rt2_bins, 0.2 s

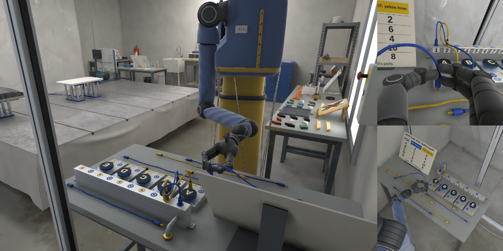R 769 -161 104, 83 -46 -33, -48 -88 3, 0, tips 0 -14 159, 15 5 160, -15 12 161. Base. Camera 1641 -108 605, -93 -15 -34, -16 99 0

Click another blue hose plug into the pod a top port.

0 142 120 124 118 106 114 255 128 128 128 128 128 128 128 128 128 128 128 128
